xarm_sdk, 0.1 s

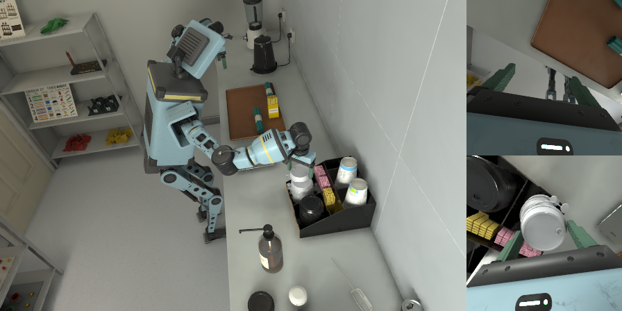R 419 -661 167, 0 1 -100, -56 83 1, 88. L 380 282 247, 0 -1 -100, 1 -100 1, 110. Base. Camera 2 -1464 1165, 13 71 -69, 94 -32 -15
right.set_servo_cartesian([418.6, -660.7, 166.5, 179.5, 0.1, -146.0])
right.set_gripper_position(680)
left.set_servo_cartesian([379.7, 282.0, 247.5, 179.6, 0.0, 0.5])
left.set_gripper_position(847)
base.move(0.0, 0.0, 0.0)

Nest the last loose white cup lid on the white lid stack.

right.set_servo_cartesian([418.9, -674.3, 166.5, 179.8, -0.2, -147.9])
right.set_gripper_position(675)
left.set_servo_cartesian([379.8, 282.3, 247.2, 179.6, 0.0, 0.5])
base.move(0.0, -0.2, 0.0)
